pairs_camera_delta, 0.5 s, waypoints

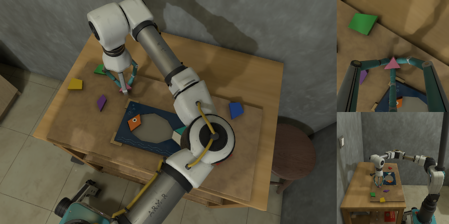R -154 -92 801, -3 40 92, 96 28 -9, 21, tips 0 -16 199, 15 9 200, -15 9 199. Base. Camera 734, 3 -40 -92

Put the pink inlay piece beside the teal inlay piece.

position x=+49 y=+29 z=-52 rotation rx=-1.3 ry=+15.8 rz=+35.9 grip=-15 thumb thumb_x=+0 thumb_y=+4 thumb_z=-1 index index_x=-5 index_y=-3 index_z=-2 middle middle_x=+5 middle_y=-3 middle_z=-1 | base forward=+0 left=+0 turn_left=+0.0
